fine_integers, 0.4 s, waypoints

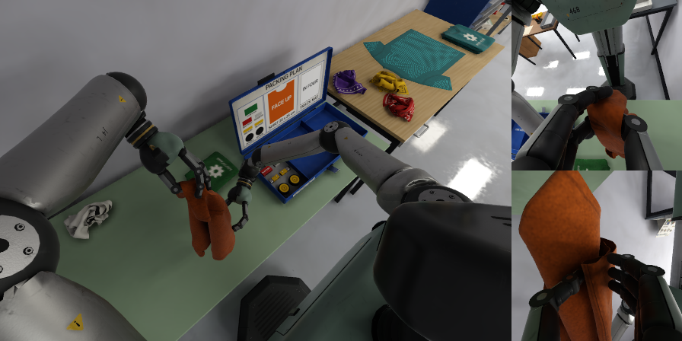R 443 -6 235, -50 85 -17, -86 -51 1, 31, tips 0 -25 145, 23 23 147, 0 24 146, -23 24 146. L 446 44 585, -71 -24 -67, -1 95 -33, 0, tips 0 0 141, 23 12 140, 0 -11 151, -23 12 140. Base. Camera 191 115 1053, 38 -36 -85, -65 -76 3
44323,-606,23481,-17472,10072,14761,3090,0,-2469,14502,2303,2315,14651,0,2391,14621,-2303,2371,14630,44637,4388,58490,-1503,-23303,3944,0,0,35,14094,2303,1207,14041,0,-1115,15065,-2303,1151,14047,0,0,0

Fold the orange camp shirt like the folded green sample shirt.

44319,-604,23481,-17471,10072,14763,1783,0,-1704,14500,2303,1543,14653,0,1768,14621,-2303,1748,14630,44638,4366,58509,-1504,-23307,3937,0,0,-1411,13174,2303,1269,14002,0,1379,13947,-2303,1279,13957,-14,-12,-2
